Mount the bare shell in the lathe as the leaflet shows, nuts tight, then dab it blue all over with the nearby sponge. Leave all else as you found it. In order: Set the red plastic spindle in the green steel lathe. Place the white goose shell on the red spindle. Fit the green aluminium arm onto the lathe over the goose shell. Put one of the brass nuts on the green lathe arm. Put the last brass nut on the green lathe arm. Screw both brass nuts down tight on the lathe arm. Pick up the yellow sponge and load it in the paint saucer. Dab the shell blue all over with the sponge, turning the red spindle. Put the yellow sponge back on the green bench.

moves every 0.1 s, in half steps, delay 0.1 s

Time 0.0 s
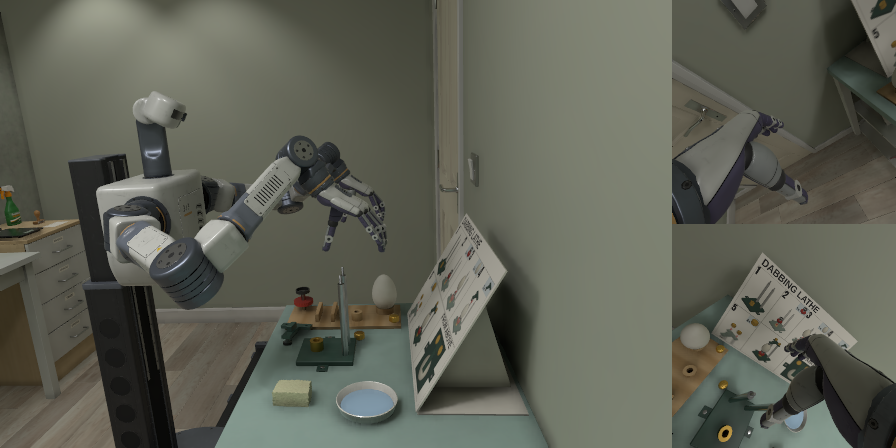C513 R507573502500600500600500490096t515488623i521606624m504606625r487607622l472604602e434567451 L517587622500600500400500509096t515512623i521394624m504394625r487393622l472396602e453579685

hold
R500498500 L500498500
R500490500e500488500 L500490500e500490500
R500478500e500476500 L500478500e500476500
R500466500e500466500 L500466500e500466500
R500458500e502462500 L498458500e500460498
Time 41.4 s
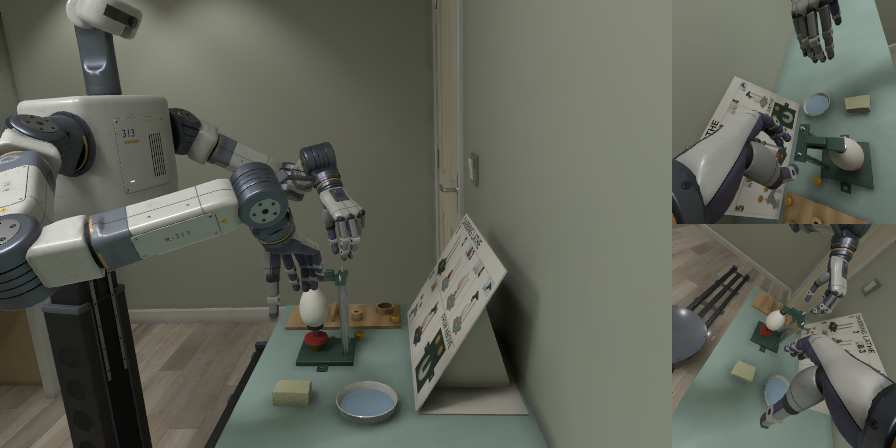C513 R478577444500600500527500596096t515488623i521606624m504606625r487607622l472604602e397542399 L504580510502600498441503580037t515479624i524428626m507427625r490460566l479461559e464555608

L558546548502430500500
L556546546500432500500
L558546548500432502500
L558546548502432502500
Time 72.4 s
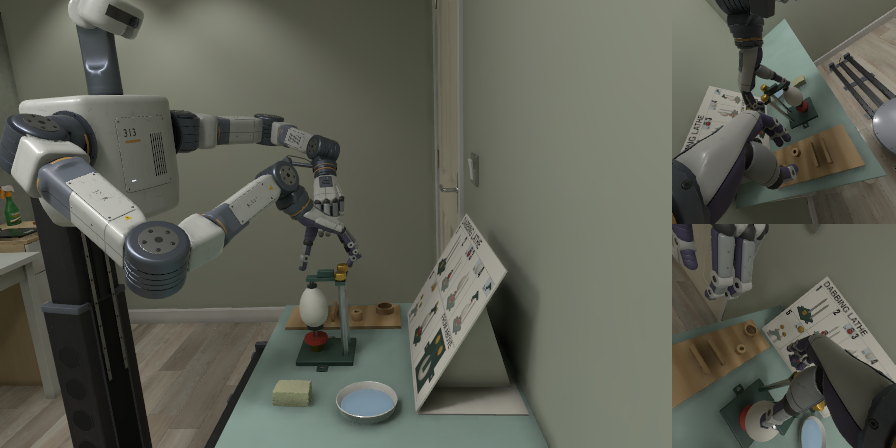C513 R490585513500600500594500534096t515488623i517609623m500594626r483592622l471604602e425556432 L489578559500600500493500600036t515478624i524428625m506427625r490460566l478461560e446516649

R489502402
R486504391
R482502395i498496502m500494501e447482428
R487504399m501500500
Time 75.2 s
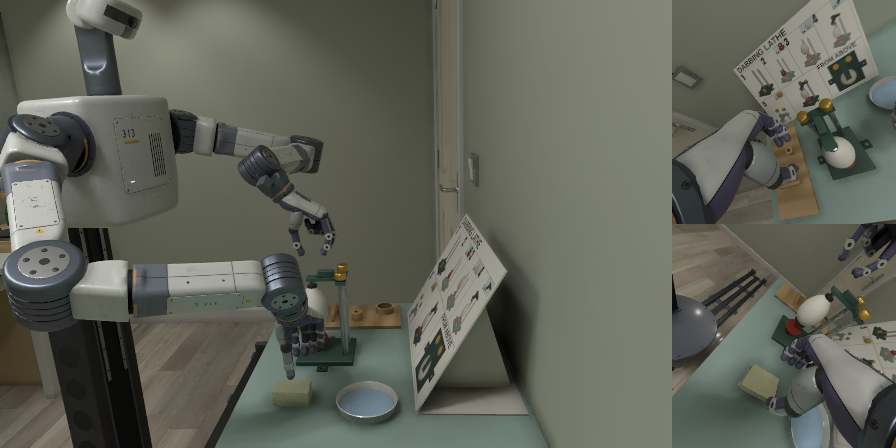C513 R476618458500600500510500600062t515508625i521585626m504585625r488585622l472588609e402555409 L486579514499600499402499481036t515478624i524428625m506428625r490460566l478461560e480530587

R498508498 L539502439502428500500e510456382
R500500498 L539502439500428500500e499458385
L538502443500430498500e491458390
L533504452500436498500e485464403
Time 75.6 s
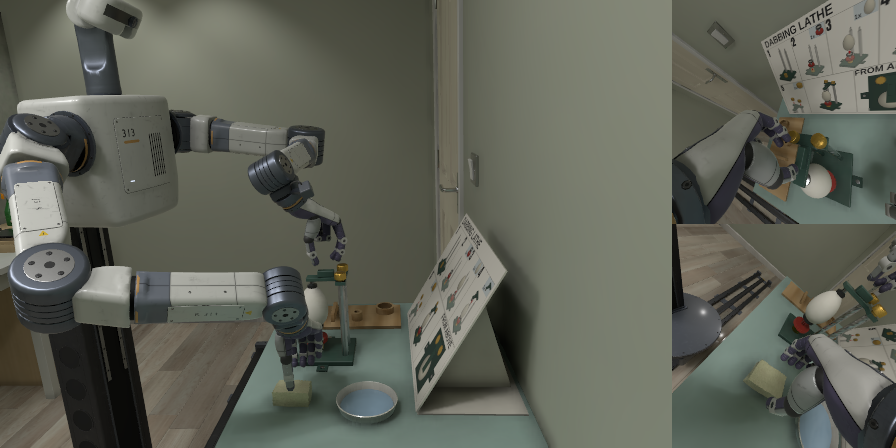C513 R475620458500600500509500600062t515508625i521585626m504585625r488585622l472588609e402555409 L494580500499600500426500433036t515478624i524428625m506428625r490460566l478461560e480521562

L527510463500448500500e482472421
L519522476500470500500e485486448
L510530487e491502477
L504522497
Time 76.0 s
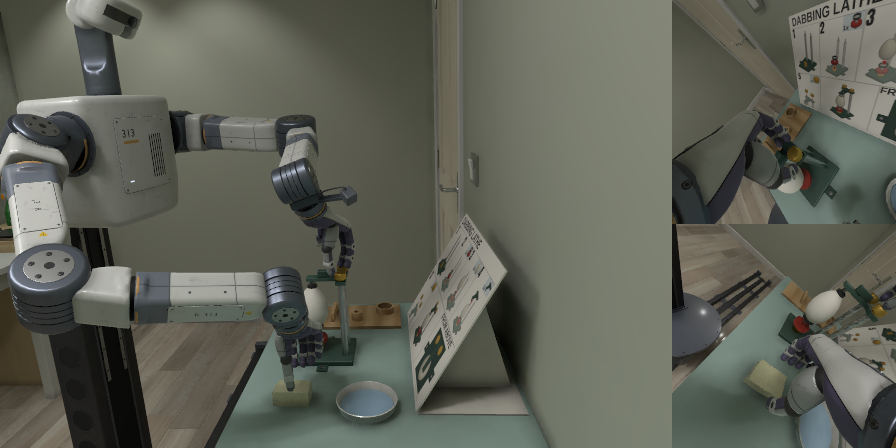C513 R476620457500600500509500600062t515508625i521585626m504585625r488585622l472588609e402555409 L499583493500600501451500413036t515478624i524428625m506428625r490460566l478461560e477518550

L502508500498500500500
hold
Lm500499500
hold
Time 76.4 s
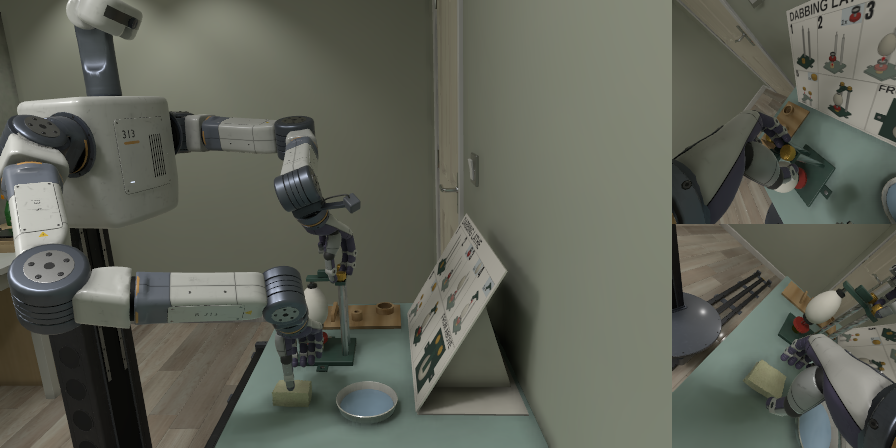C513 R476620457500600500509500600062t515508625i521585626m504585625r488585622l472588609e402556409 L499585493500600500450500413035t515478624i524428625m507429625r490460566l478461560e477518550

Rt500498500i500503500m500501500r500499500 Lm499498501
Rt500492501i501510501m501507501r500484496l501493501
Rt500485500i502513500m501514501r501461477l504469496
Rt500483498i503516498m502518500r502459458l507452474
Rt500488498i502511498m502514499r502476454l505462455 Lm500498500
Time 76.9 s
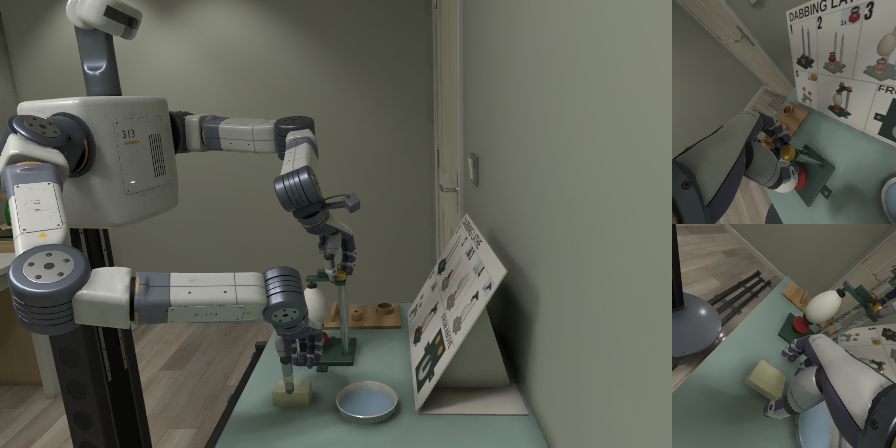C513 R476620457500600500509500600090t515494625i523599626m505599626r489547598l477554603e402556409 L499585492500600500450500413035t515478624i524428625m506429625r490460566l478461560e477518550

Rr501492471l502485458
Rl500499477
Rr500500498l500500495 Lm500497501
Rr500500498l501500498 Lt500494500i500506500m500504500
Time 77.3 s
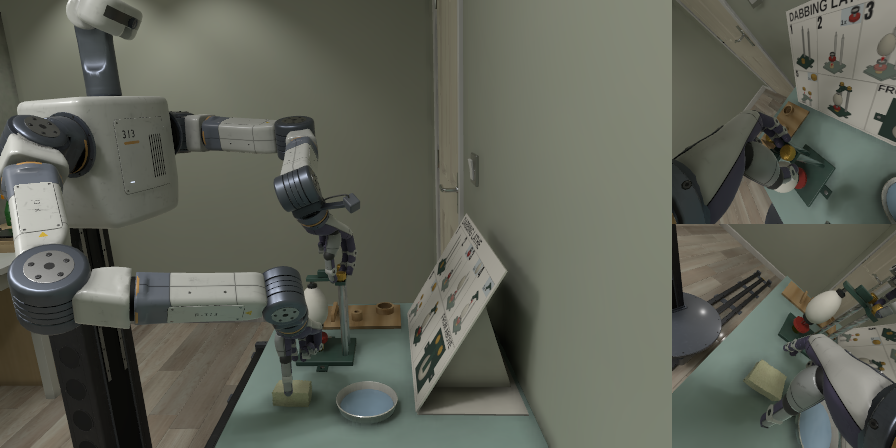C513 R476620458500600500509500600096t515488623i524606624m507606625r490540570l478538562e402556409 L499585493500600500450500413035t515478624i524428625m506429625r490460566l478461560e477519550

Rr500500498 Lt500488500i500512500m500511500
Rl500501498 Lt500489500i500512500m500512500
Rr500500498 Lt500497500i500503500m500502500
Lt501493498i499502499m500502498r500500499l501499499
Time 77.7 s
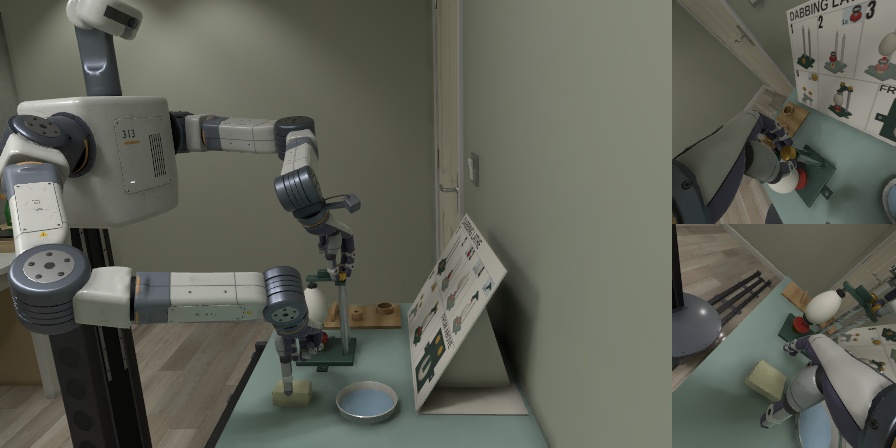C513 R476620458500600500509500600096t515488623i524606624m507606625r490540568l478539560e402556409 L499585493500600500451500413020t515471625i525437626m507436626r490460566l478461560e477519550

Lt502481493i498507497m499507496r500500497l501499498
Lt503471488i497513495m499513494l501500497
Lt503474489m499513494r500500497l500500497
L500500502500504500500t502476491i498514495m500514494r500500497
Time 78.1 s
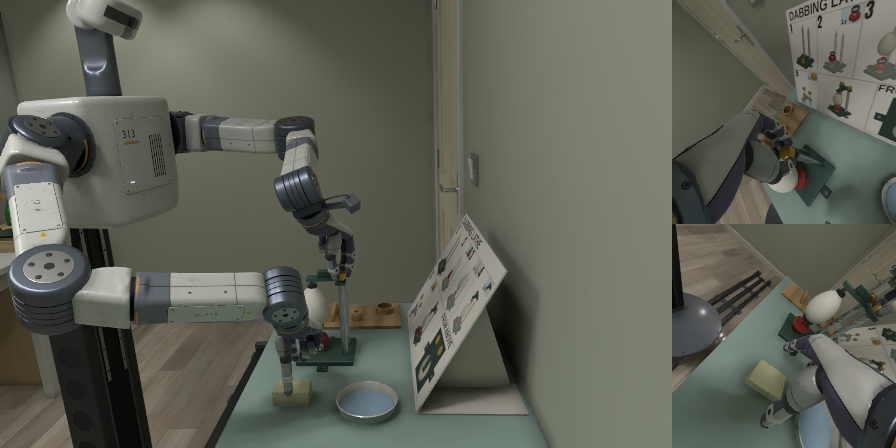C513 R476620457500600500509500600096t515488623i524606624m507606625r490540567l478539560e402556409 L499585493500600500450500413017t516468624i523437625m506436625r490460563l479461557e477519550

L500500502500530500500t501482494i499511497m500512496r500500497l501500498
L498498502500556500500r500500497l501499498
L498498502500568500500t500481493l500499498e514472542
L500500502500570500500r500499497l500500498
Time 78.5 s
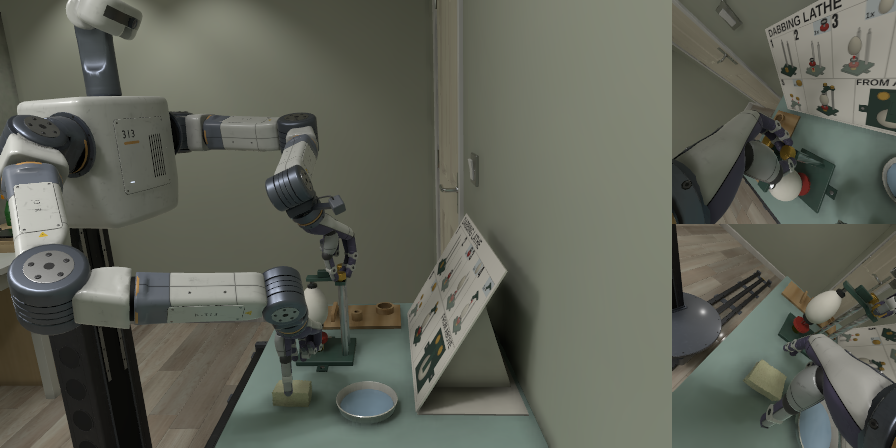C513 R476620458500600500509500600096t515488623i524606624m507606625r490540567l478539560e402555409 L499585493500600500424500435017t516469624i524437625m506437625r490460559l479460554e479515556

L500500502500572500500m500510496l500500498
L500500502500570500500e513476556
L500500500498570500500t500479493r499499498l500499499
L500500500498570500500t500477492i497512496m499510495l500499499
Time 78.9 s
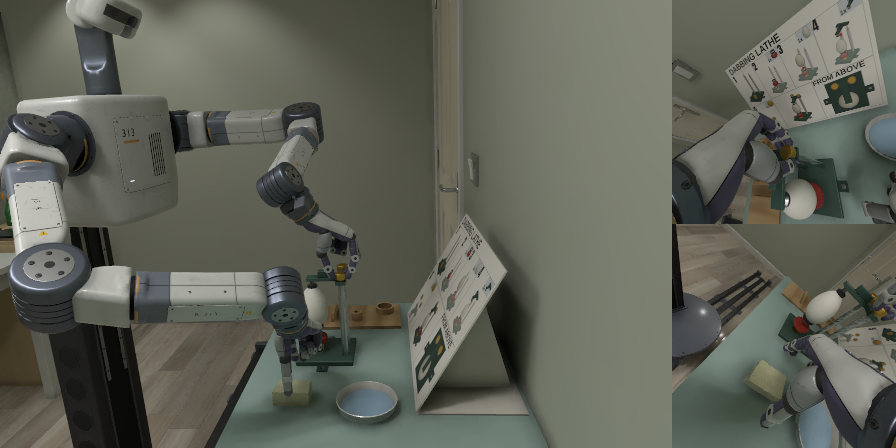C513 R475620458500600500509500600096t515488623i524606624m507606625r490540567l478539560e402555409 L499585493500600500401500484017t516469624i524437625m506437625r490459557l479460552e482510568

L500500502500570500500t500476491m499511495r500499499e504478557
Re500496498 L500500502500570500500t500475490i498513495r500498499l500499499
L500500502500570500500t499473489i498515495m500512495
L500500502500564502500t499473488i498516494
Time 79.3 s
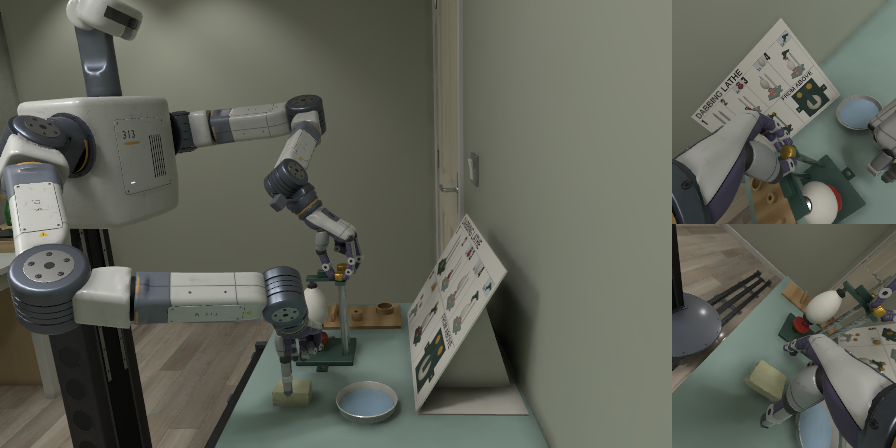C513 R476620457500600500509500600096t515488623i524606624m507606625r490540567l478539560e402555409 L499585493500600500407500536015t517468624i524437625m505438625r490457556l478458551e482506580

L500498500500540502500
L500498500498514500500t497474489
hold
L498498498500500500500
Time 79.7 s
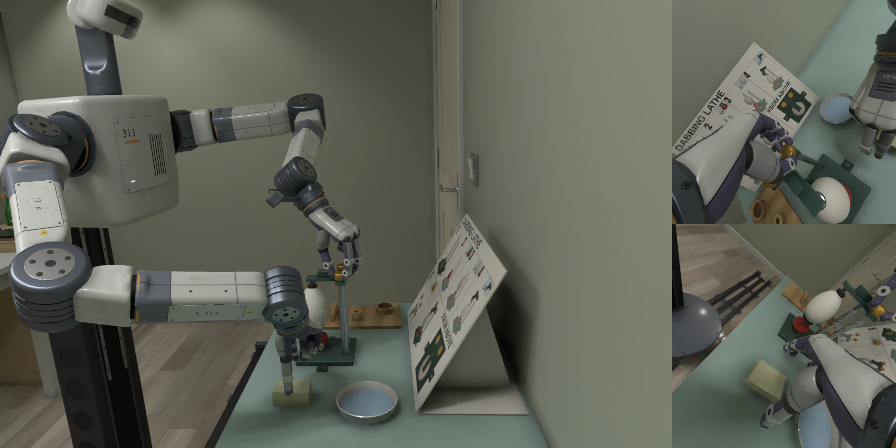C513 R476620458500600500509500600096t515488623i524606624m507606625r490540567l478539560e402555409 L499585494500600500415500552015t519467624i525436625m505439625r490457555l478458551e482506584

Lt497480493i497513496m500509496
Lt499493498i499504499m500503499
Lt500501500i500499500m500499500
Lt500503500i501497500m500497500
Lt500505500i500495500m500495500
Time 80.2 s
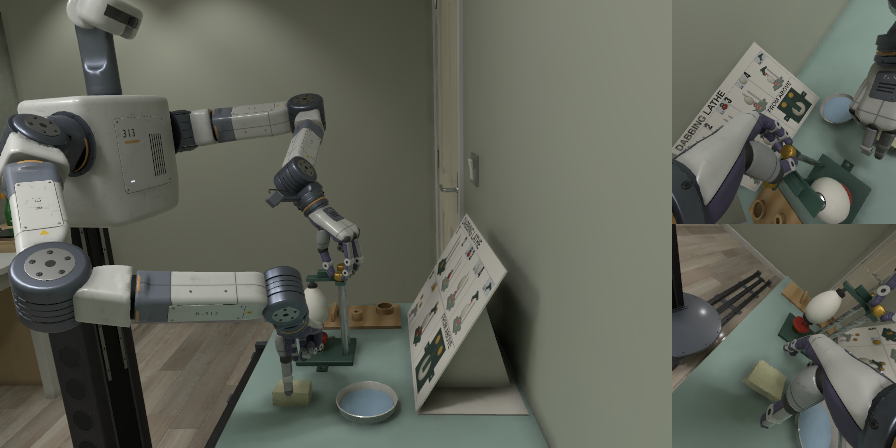C513 R476620458500600500509500600096t515488623i524606624m507606625r490540567l478539560e402555409 L499585494500600500415500552018t519469624i524435626m505437625r490457555l478458551e482506584

L500500500t498509500i500492500m501491500r500502504l500502504
Lt497508500i499495500m501491500l500501503
Lt497505500m501495500r500502507l501502506
Lm501499500r500500504l501500503
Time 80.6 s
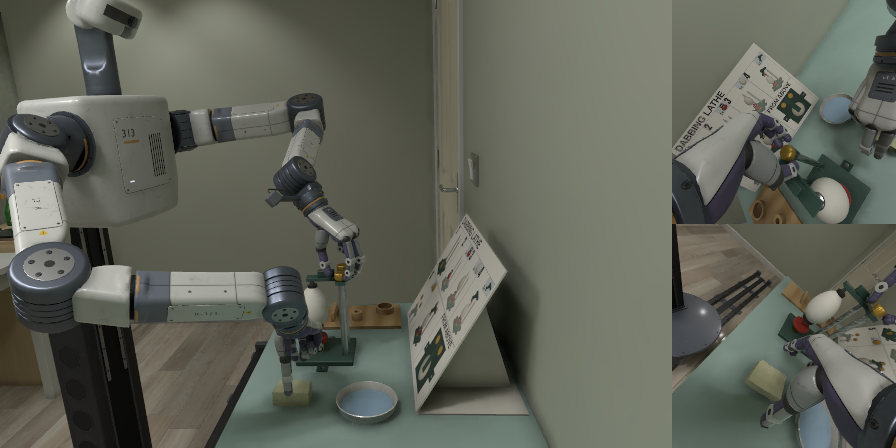C513 R476620458500600500509500600096t515488623i524606624m507606625r490540567l478539560e402555409 L499585493500600500415500552035t517478624i524428626m505427625r490459559l478460554e482506584

Lm501501500r500500502l500500503
Lr500500502l500500502
hold
Lr500500502
Rt500505501i500495501m500494500 L500498500r500500502l501500501
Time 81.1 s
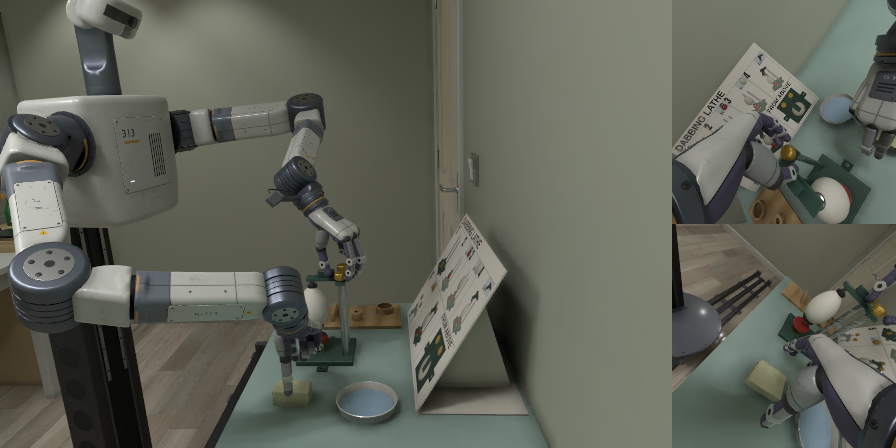C513 R476620458500600500509500600096t515488623i524606624m507606625r490540567l478539560e402555409 L499585493500600500415500552036t516478624i524428626m506428625r490459564l478460558e482506584

Rt500511501i500488501m500488500 L500482502
Rt500512501i500487501m500488500 L501468506500498500500t499500500r500501501
Rt500513500i500489500m500488500 L502472514500480500500r500501501l500501501
Rt500503500i500501500m500499500 L501486520500458500500e500492486
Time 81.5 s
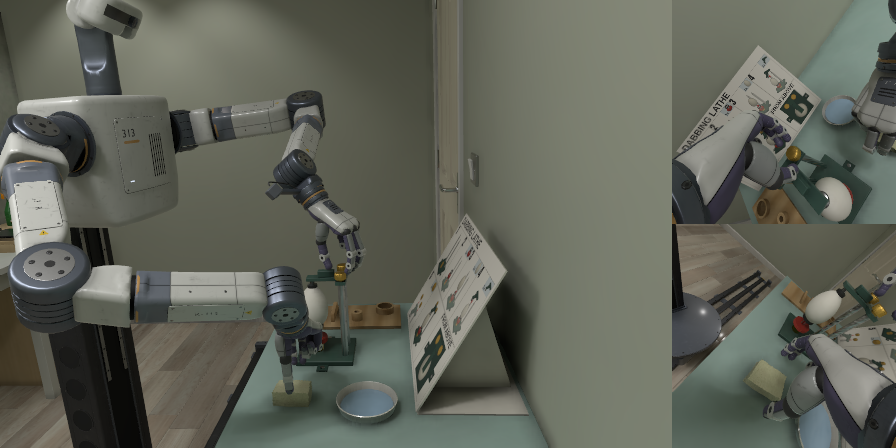C513 R476620458500600500509500600076t515502624i524591626m506593625r490540567l478539560e402555409 L499580495500600500412500547036t515478624i524428626m506428625r490460566l479461559e482503586

Rt500509500i500496500m500495500r500501498l501500499 L501496524500444500500e501496478
Rt500505500m500495500r500500499l501500500 L502500529502438500500e501504474
Ri500497500m500495500 L504502531502436500500e501508474
Ri500497500m500497500 L504504529500438500500e501512474
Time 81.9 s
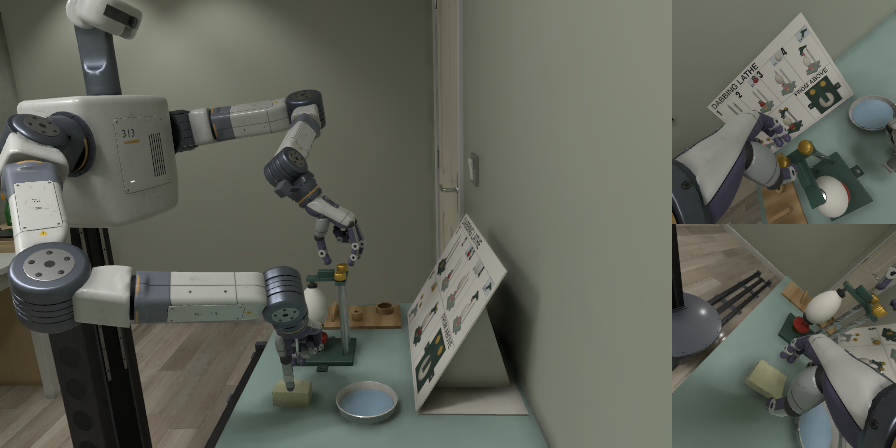C513 R476620458500600500509500600065t515508624i524588626m506587625r490540566l479539560e402555409 L499580501500600500400500503036t515478624i524428626m506428625r490460566l479461560e482504581

Rt500509500i500496500m500496500r500500499l500500499 L503508525500448500500e501512478
R500504500t499500500i500497500m500499500r500501500l500501500 L502514518500458500500
R502524500498502498500t500498500l500500501 L502522512502476500500
R502544500498504498500m500501500r500500501l500500501 L501528506
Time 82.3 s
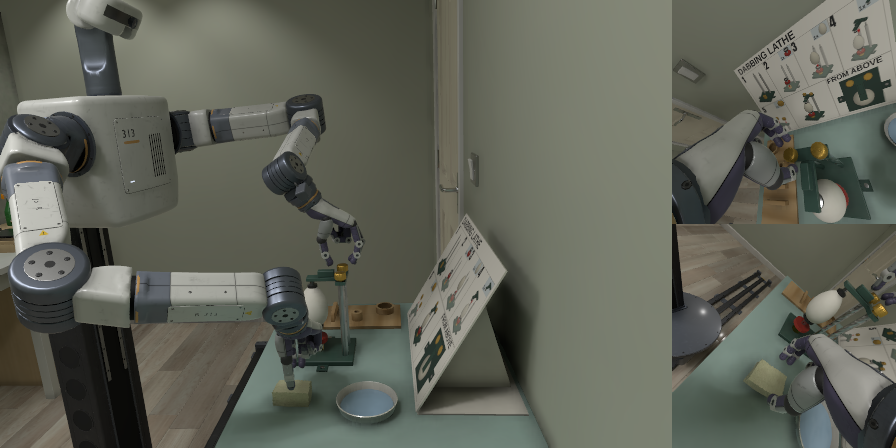C513 R476622458500600500510500600060t515510625i524585626m506585625r490541566l479539560e402556409 L500583506500600500404500472036t515478624i524428626m506428625r490460566l479461560e482507577

R500546502500504500500 L499520504
R500536502 L500506502
R500520502
R500506500
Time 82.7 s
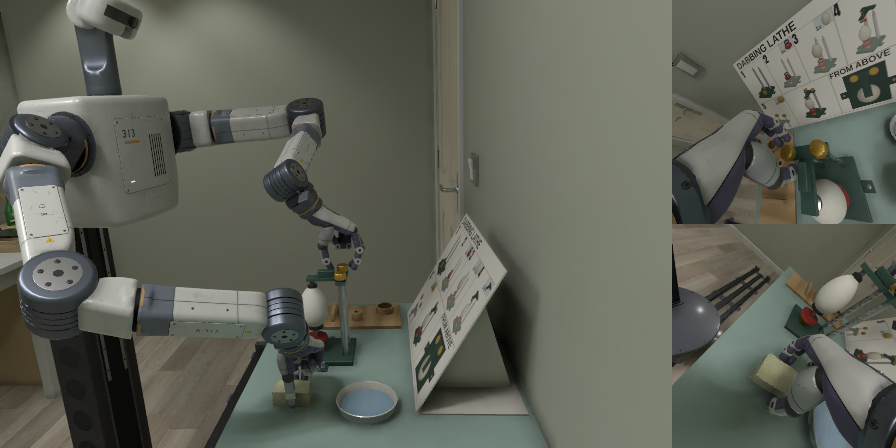C513 R476630458500600500511500599062t515508624i524585626m506585625r490540567l478539560e402559412 L500585506500600500404500472036t515478624i524428626m506428625r490460566l479461560e482509577

hold
hold
Lt500489500i500513499m500511500
hold
Lt500490500i500512500m500512500
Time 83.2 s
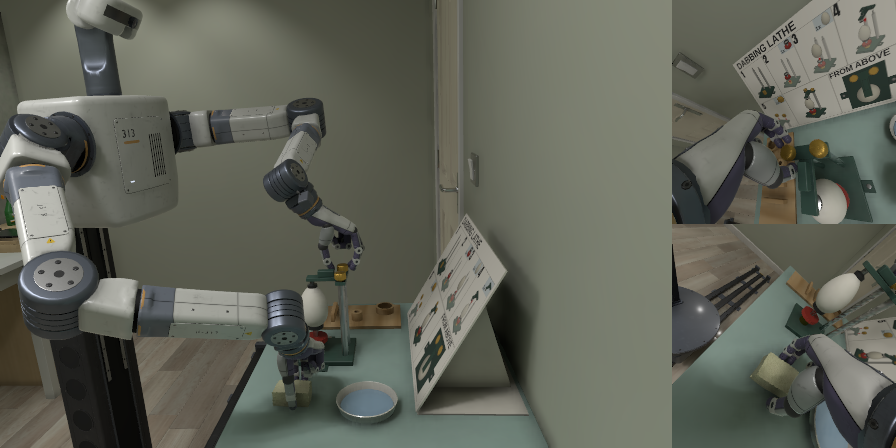C513 R476630458500600500511500599062t515508624i524585626m506585625r490540567l478539560e402559412 L500585506500600500404500472020t515471624i524436626m506436625r490460566l479461560e482509577

Lt500497500i499501500m500501500
Lt501490497i498505498m499504498r500500498l500499499
Lt503479492i498511495m499509494r500500497l501500497
Lt504472488i498516494m499514493r500500497l501500497
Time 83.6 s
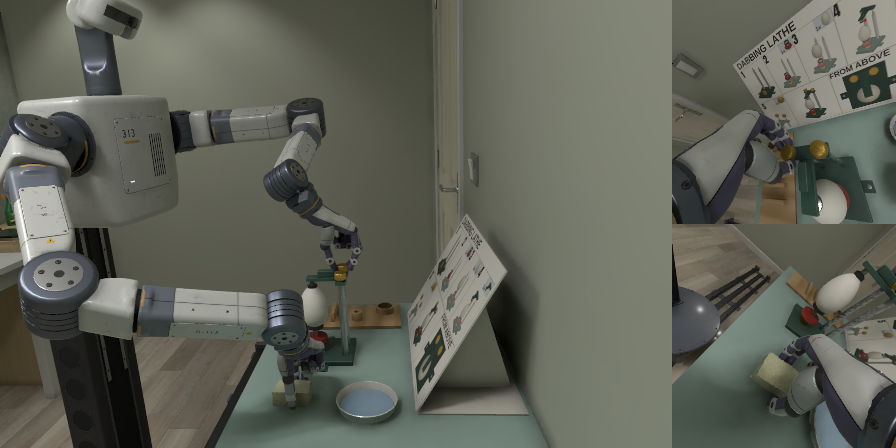C513 R476630458500600500511500599062t515508624i524585626m506585625r490540567l478539560e402559412 L500585506500600500404500472017t515469624i524437626m506437625r490460565l479461559e482509577

Lr500500497l501499497
L500498500500516500500t503472489i497517494m500515494r500500497l501500497
L500498500500544500500t502480493i497513496m500511496r500500497l501500498e499486534
L502500500498564500500t502482494i497512496r500500497l500500498
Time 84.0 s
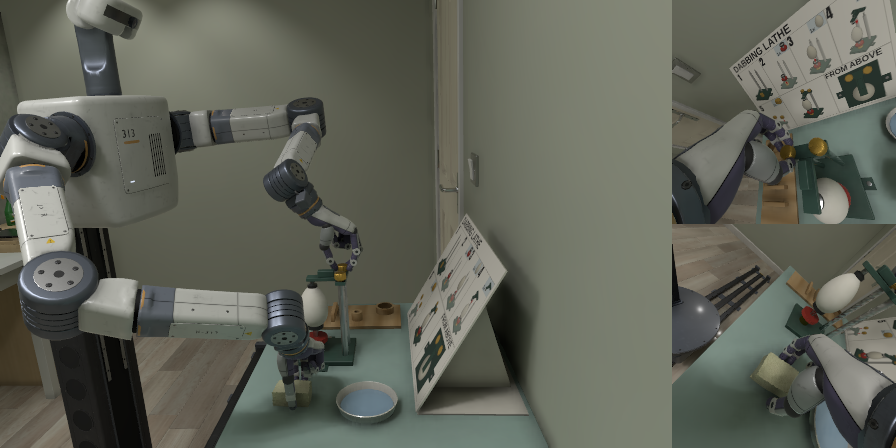C513 R476630458500600500511500599062t515508624i524585626m506585625r490540567l478539560e402559412 L500585506500600501401500488016t515468624i525438625m506438625r490460561l479461555e482507580

L500500500498570500500t502481493m500510496r500500497l500500498e496482562
R500500500 L500500502500570500500l500500498
L500500500500570500500
L500500500500570500500t500480493r500499499l500499499e491484553
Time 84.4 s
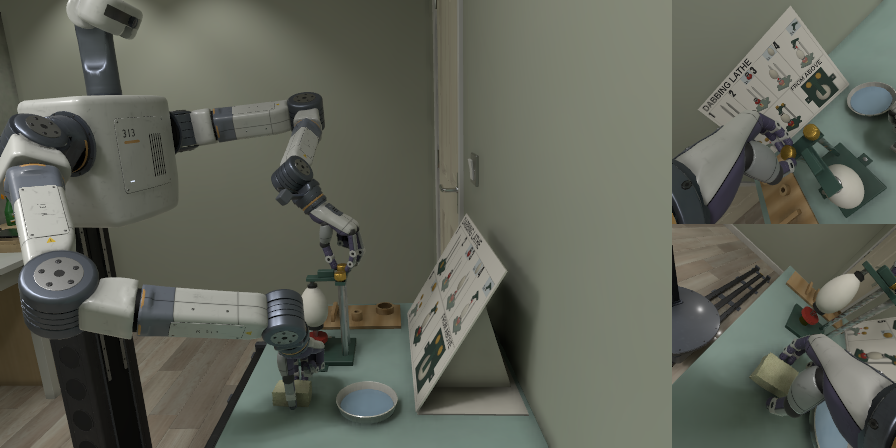C513 R476630458500600500511500599062t515508624i524585626m506585625r490540567l478539560e402559412 L500585506500600500408500540016t517469624i524438625m506438625r491460558l479461553e481505593

L500500500500570500500l500499499
L500500500500570502500t499480493r499499499
L500500500500570502500t499477492i498514496m499510496r499499499l500499499e492468515
L500500500500566500500t498475490i498516494m499511495
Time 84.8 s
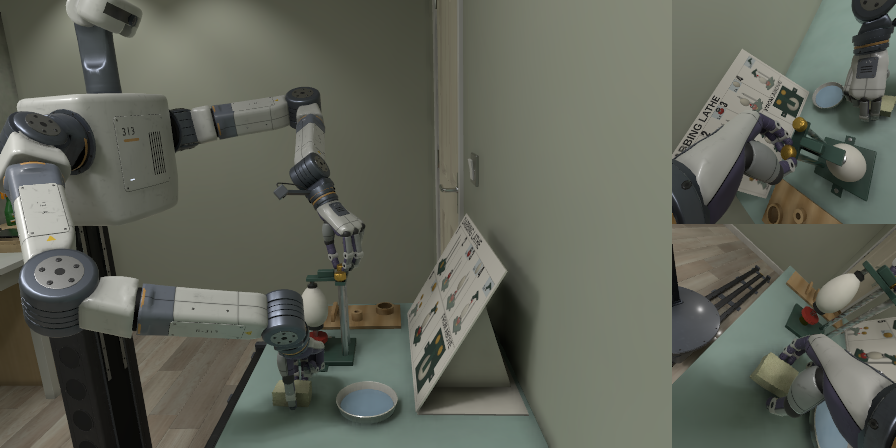C513 R476630458500600500511500599062t515508624i524585626m506585625r490540567l478539560e402559412 L501586506500600501441499580016t518469624i524437626m506439625r490459557l479459552e479499599

L498500500500554500500t498472488i497518493m500512494r500498499l500499499
L500500500500544500500
L500498500498538500500t496473489m500511495
L500500500500498500500e500500500
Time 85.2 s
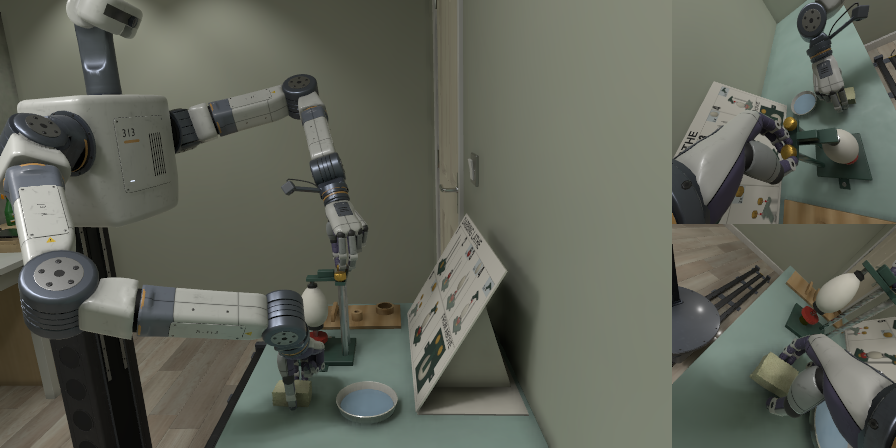C513 R476630458500600500511500599062t515508624i524585626m506585625r490540567l478539560e402559412 L501586506500600500471500596015t520468624i524437626m506440624r490458556l478458551e479494598

hold
Lt494472488
L500500500
hold
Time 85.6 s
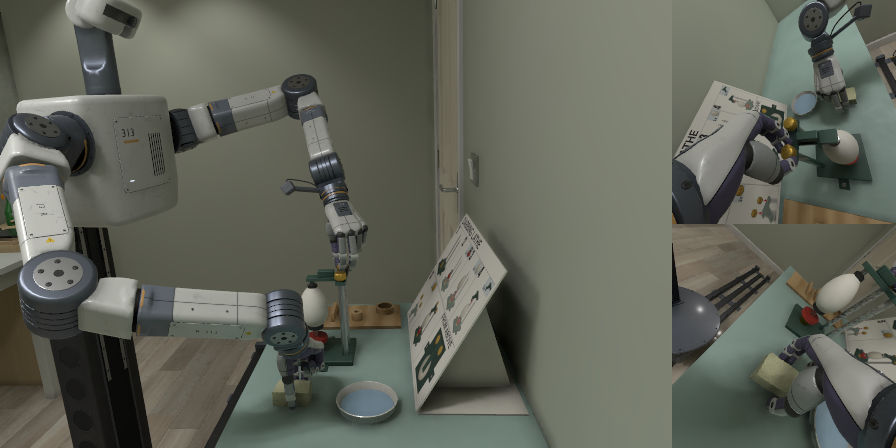C513 R476630458500600500511500599062t515508624i524585626m506585625r490540567l478539560e402559412 L501586506500600501464499593015t519468624i524437626m505440624r490457556l478458551e479494597

Lt498476491i498516495m500509496
Lt497488496i499507498m500504498
Lt500501500i500499500m500499500
Lt500503500i499498500m500497500
Lt499504500i500496500m500496500
Lt498508500i500492499m500490500r500502502l500501501
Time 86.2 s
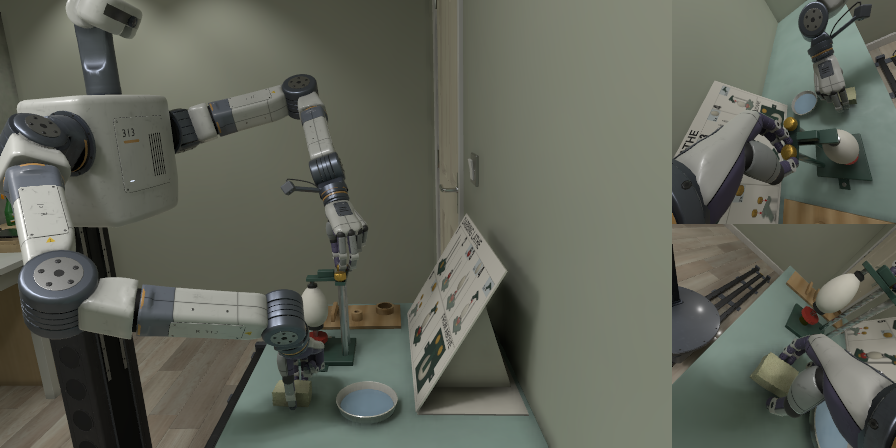C513 R476630458500600500511500599062t515508624i524585626m506585625r490540567l478539560e402559412 L501585506500600501464499593020t520471624i524435626m505438625r490457556l478458551e479494597

Lt497508500m501491500r500502506l501502506
Lt497505501i500496500r500500505l500501504
Lt498501500r500500503l500501503
Lm501500501r500500502l500500502
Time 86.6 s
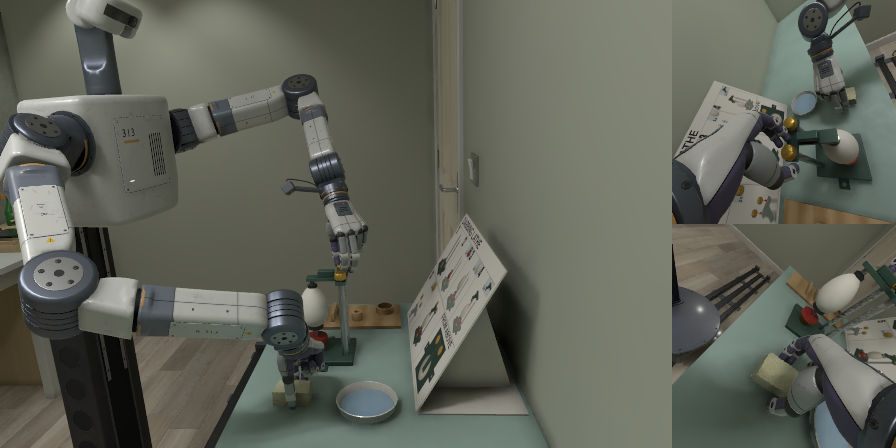C513 R476630458500600500511500599062t515508624i524585626m506585625r490540567l478539560e402559412 L501585506500600501464499593036t516479625i524427626m506428625r490459561l478460555e479494597

Lt499500500r500500502
Lt499500500r500500502
Lr500500502l500500502
Lr500500502
L498500500500490500500r500500502e501516510
L498500500500474500500l501500501e502534518
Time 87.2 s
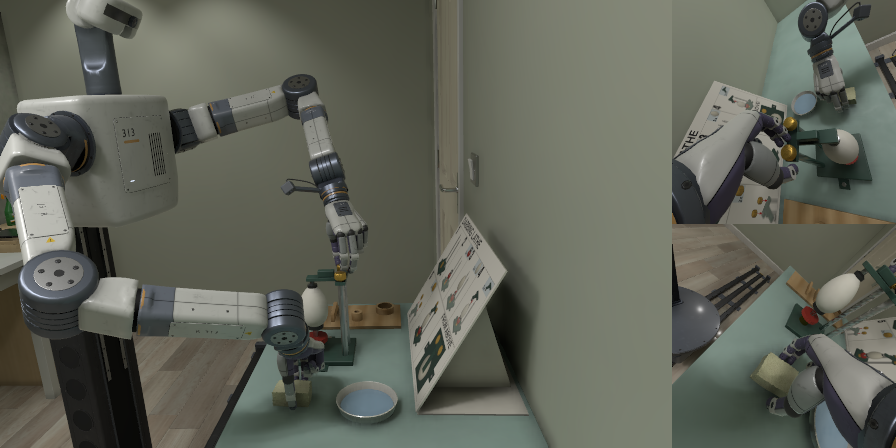C513 R476630458500600500511500599062t515508624i524585626m506585625r490540567l478539560e402559412 L500585506500600501462499592036t515478624i524428626m507428626r490459565l478460558e479495598

L500500502500456500500r500501501
L500500500500444500500
L500500498500436498500l500501501
L500498498500434498500
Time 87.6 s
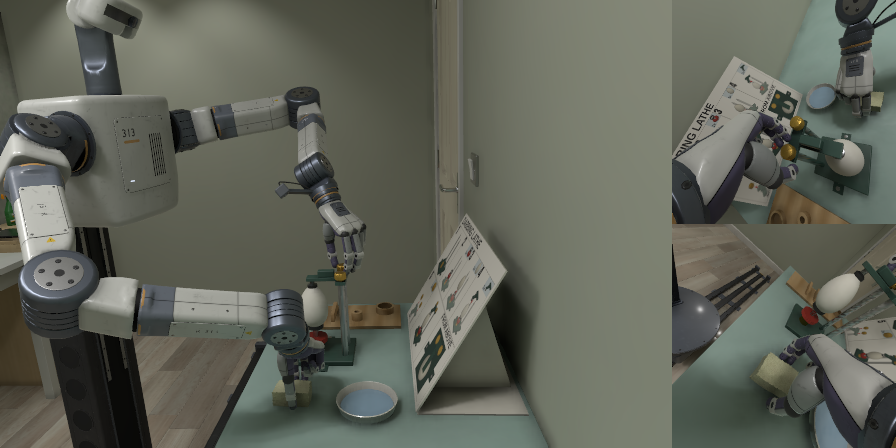C513 R476630458500600500511500599062t515508624i524585626m506585625r490540567l478539560e402559412 L500586507500600501429499570036t515478624i524428626m507429626r490460566l479461559e480503600

L498498498498434500500e509516467
L498500498498434500500
L498500498500436500500
L498502500502436500500e508514443
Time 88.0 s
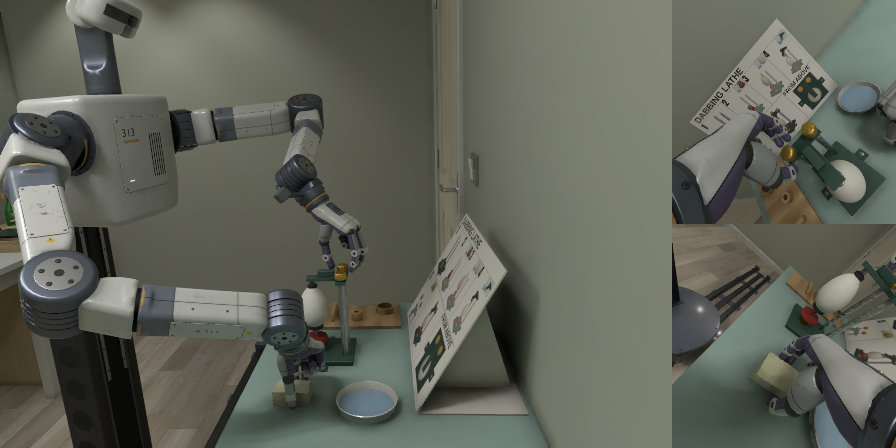C513 R476630458500600500511500599062t515508624i524585626m506585625r490540567l478539560e402559412 L500585506500600500404500528035t515478624i524428626m507429626r490460566l478461560e482507591

L500500500502436500500
L498500498500436500500
L498500498500446500500e502510452
L498500500502460500500
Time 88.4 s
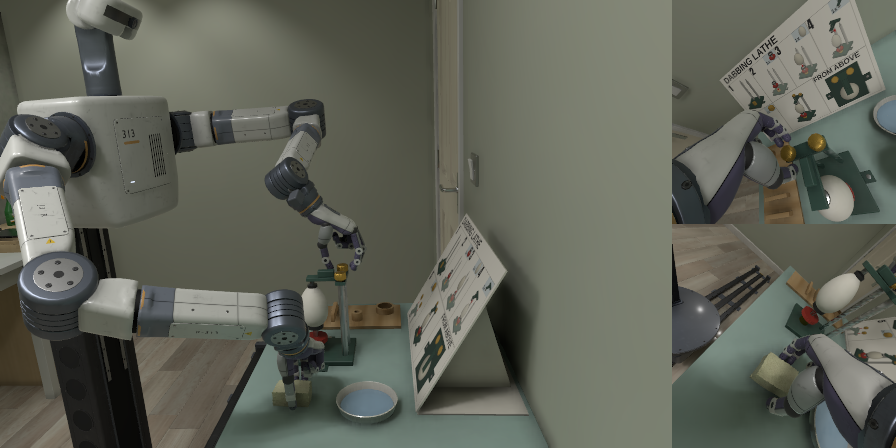C513 R476630458500600500511500599062t515508624i524585626m506585625r490540567l478539560e402559412 L500585506500600499402500482035t515478624i524428626m507429626r490460566l478461560e483510580

L500500502502476500500
hold
hold
hold
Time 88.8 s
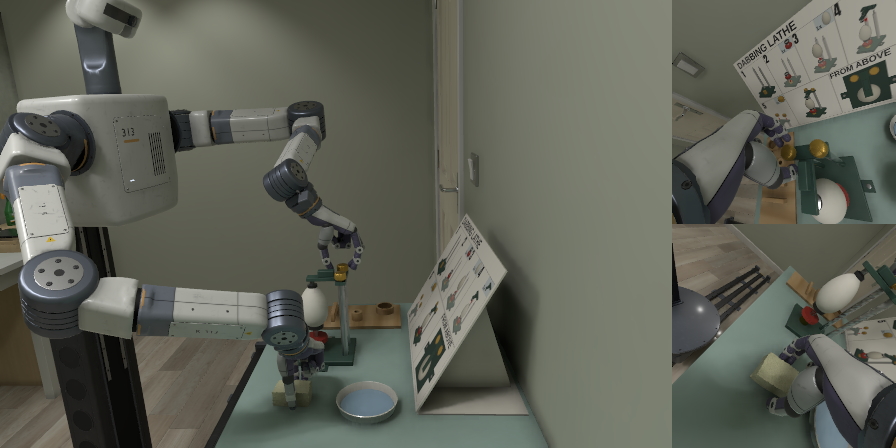C513 R476630458500600500511500599062t515508624i524585626m506585625r490540567l478539560e402559412 L500585506500600500404500472035t515478624i524428626m507429626r490460566l478461560e482510578

Lt500492500i500509500m500509500
Lt500488500i500513500m500513500
Lt500489500i500513500m500512500
Lt500496500i499502499m500502499
Lt501491497i498505498m499505497r500500499l500499499
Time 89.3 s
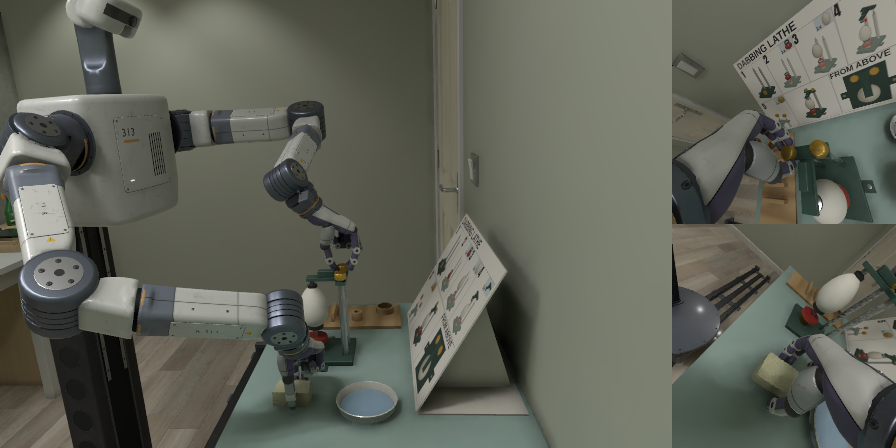C513 R476630458500600500511500599062t515508624i524585626m506585625r490540567l478539560e402559412 L500585506500600500404500472019t515471625i525437627m507437627r490460566l478461560e482510578

Lt502479492i497510496m499510494r500500497l501500497
Lt503472487i497516494m499515492l501499497
Lt504473489r500500497
L500500500500508500500t504472489i498518494m499516493r500500497l501500497
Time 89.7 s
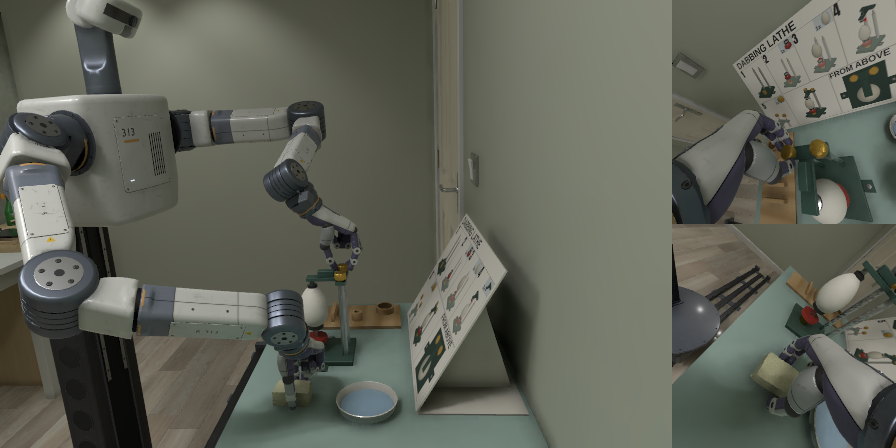C513 R476630458500600500511500599062t515508624i524585626m506585625r490540567l478539560e402559412 L500585506500600500404500472017t514468623i523436626m506437625r490460563l479461557e482510578

L500498500500536500500r500500497l500500498
L500498500500560500500t504472488r500500497l500500498e499480552
L500500502498570500500r500500497l500500498
L500500500498570500500
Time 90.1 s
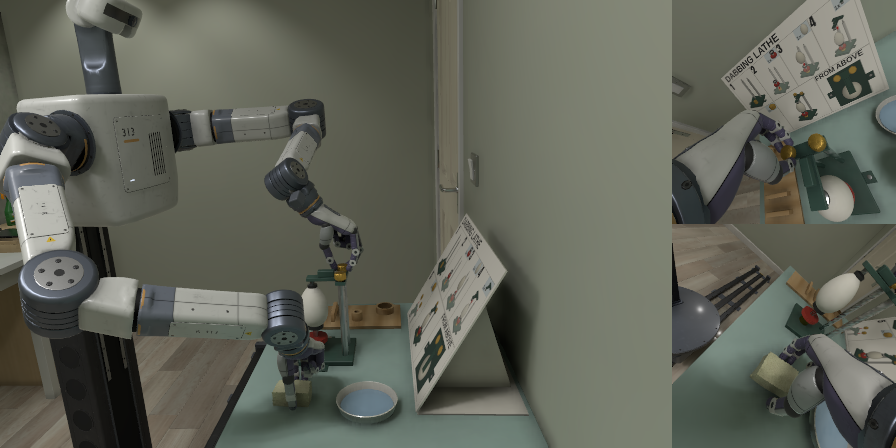C513 R476630458500600500511500599062t515508624i524585626m506585625r490540567l478539560e402558412 L500585506500600501400500503015t518468624i525438626m505439625r490460560l479460554e482508587

L500498500500570500500t498472488m501512494r500499498l500499498e491484553
L500498498500566500500
L500498498498548500500t492474489i496518493m501511495r499499499
L500496498498532500500
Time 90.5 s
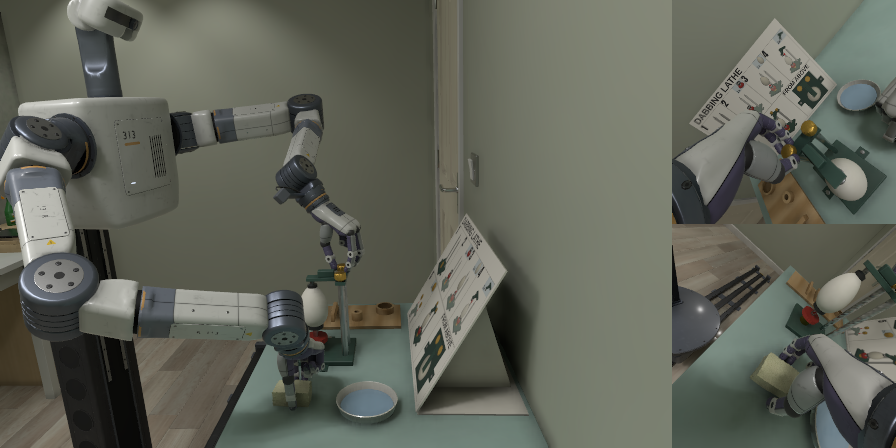C513 R476630458500600500511500599062t515508624i524585626m506585625r490540567l478539560e402560412 L500586507500600500413500550013t525467623i525437626m505442624r490459558l479459552e480505597

L498500500500496500500t488473489r500499499l500499499
hold
Lt487473488r500499499l500499499
L500500500
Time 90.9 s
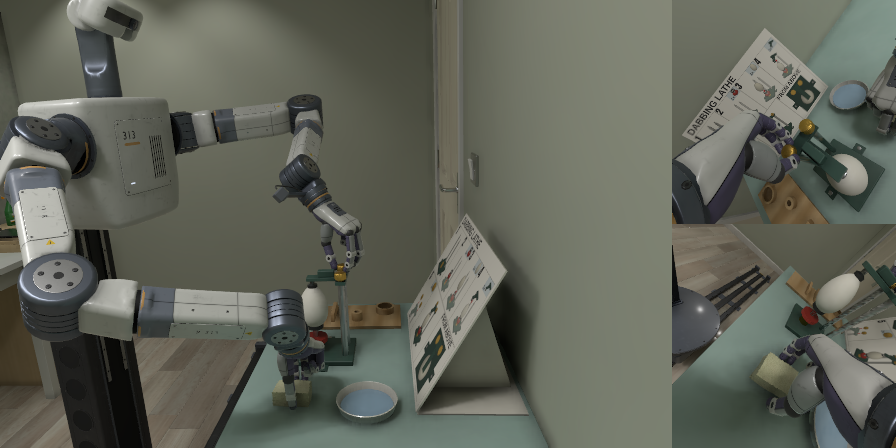C513 R476630458500600500511500599062t515508624i524585626m506585625r490540567l478539560e402560412 L500585507500600500414500550013t523467623i525437626m505441625r490459557l478458551e480506597

Lt487473488r499499499
Lt491478491i496514495m500508496
Lt495492498i499505499m500503499
Lt500501500i500499500m500499500r501501500
Lt500503500i501497500m500497500
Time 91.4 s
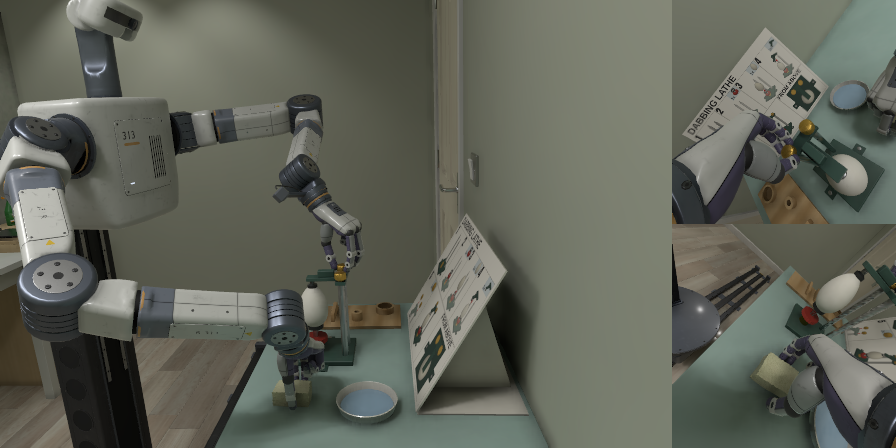C513 R476630458500600500511500599062t515508624i524585626m506585625r490540567l478539560e402560412 L500585507500600500414500550015t524468624i525437626m505441625r490458556l478458551e480506597

Lt499505500i500496500m500495500
Lt495510500i500491499m501488500r500500503l500501501
Lt493510500i499493499m501487500r500501504l501502505
Lt494505500i498496499m501493500r499501507l500502504
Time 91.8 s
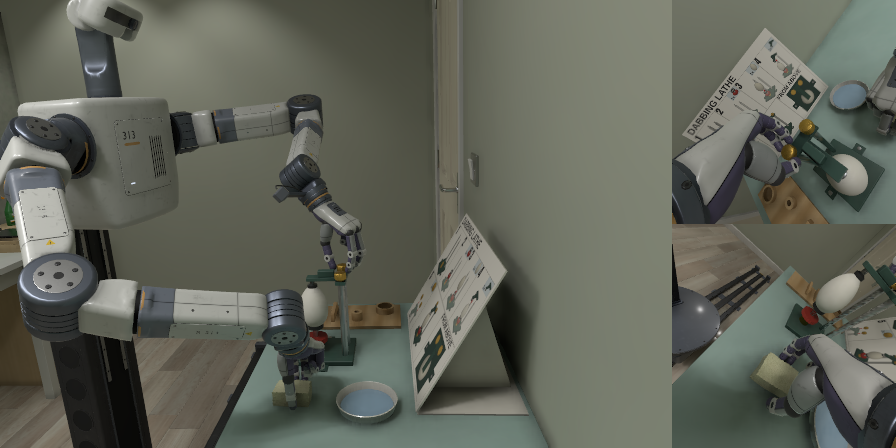C513 R476630458500600500511500599062t515508624i524585626m506585625r490540567l478539560e402560412 L500585507500600500414500551030t521476624i526430626m505432625r491459558l478459552e480506597

Lt496501500l501502504
Li499501500r500501503l501502503
Lt498499500r500500502
Lr500500502l500500502
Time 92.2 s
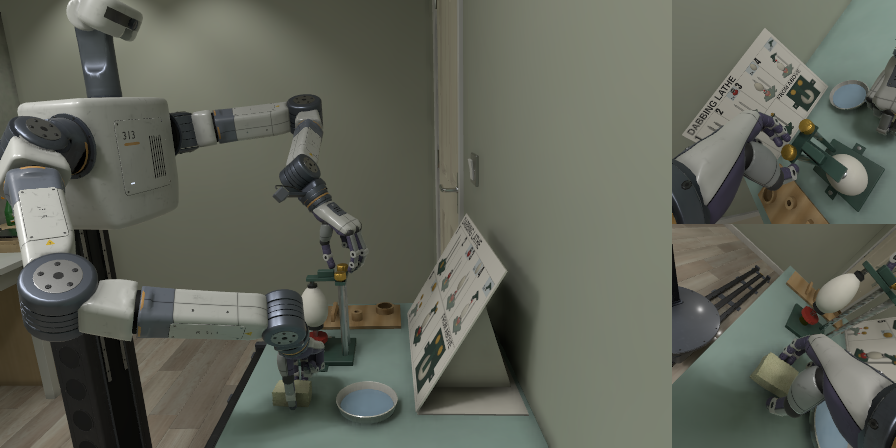C513 R476630458500600500511500599062t515508624i524585626m506585625r490540567l478539560e402560412 L500585507500600500414500551036t515478624i524428625m506428625r490460565l479462558e480506597

hold
Rt500505500i500496500m500495500 Lr500500502
Rt500512500i500489500m500488500 Ll500499501
Rt500512500i500489500m500488500
Rt500511500i500488500m500488500
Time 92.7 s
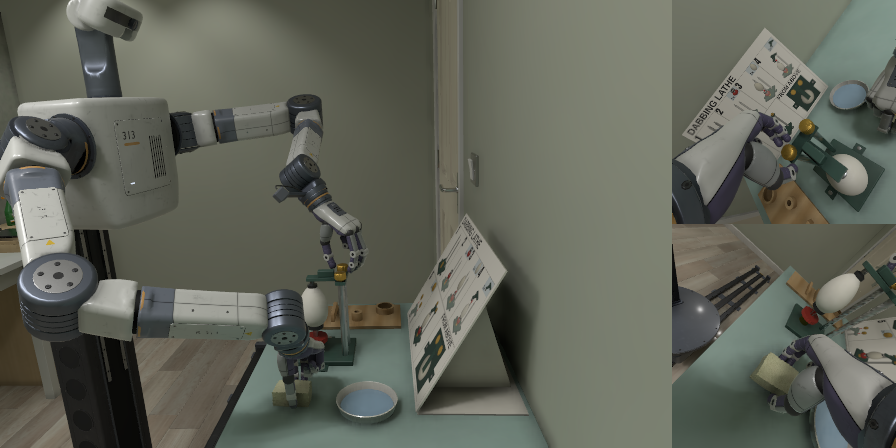C513 R476630458500600500511500599043t515518625i524576626m506575625r490540567l478539560e402560412 L500585507500600500414500551035t515478624i524428625m506428625r490460566l478461559e480506597

Rt500510500i500487500m500488500
Rt500510500i500486500m500488500
Ri500486499m500487499
R500500500t500507498i499494498m500496498r500500499l500500499
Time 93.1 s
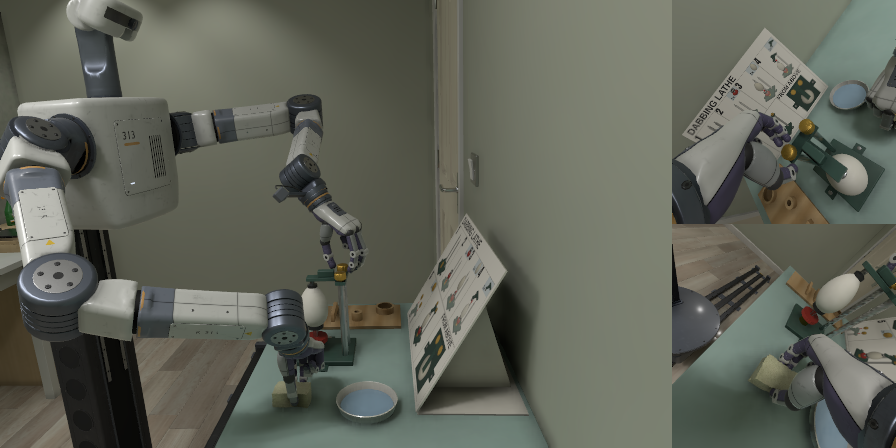C513 R476630458500600500511500599027t515523625i524564627m507564626r490540567l478539560e402560412 L500585507500600500414500551035t515478624i524428625m506428625r490460566l478461559e480506597

Rt501514497i499492497m499493497r500500497l501500497
Rt502519495i498491497m499492497
R500498500r500500497l501501497 L500498500
R502476498r500500497l501500497 L500482500
